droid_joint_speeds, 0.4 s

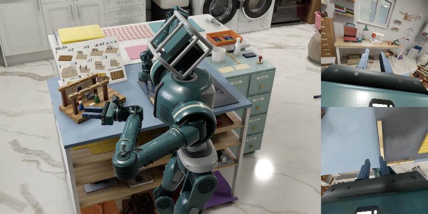R joints 27 138 -85 126 -49 43 41, 98 -478 114, -4 26 -97, -98 -22 -2, 26. L joints 84 28 -90 137 -7 -94 -92, 455 13 346, 97 -26 0, -26 -97 -1, 30. Torso joints 474. Base. Camera 407 1334 1225, -17 -82 -55, -98 20 0

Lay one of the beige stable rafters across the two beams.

[-0.01, -0.02, -0.26, 0.06, -0.06, -0.23, -0.02, 0.76, 0.00, 0.00, 0.00, 0.00, 0.00, 0.00, 0.00, 0.72, 0.000, 0.000, 0.000, 0.000]
